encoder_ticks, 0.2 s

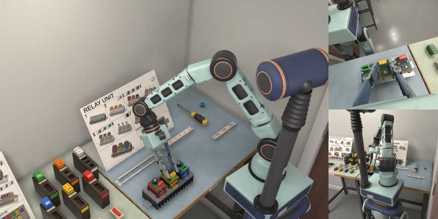R joints -21 37 23 98 8 76 -146, 270 301 124, -58 -6 -81, -11 99 1, 34. Torso joints 365. Base. Camera -537 1030 1382, 58 -49 -65, -62 -78 4
1810,2470,2312,3165,2135,2918,382,34,365,0,0,2048

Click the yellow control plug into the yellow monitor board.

1810,2470,2312,3165,2134,2917,382,38,365,0,0,2048
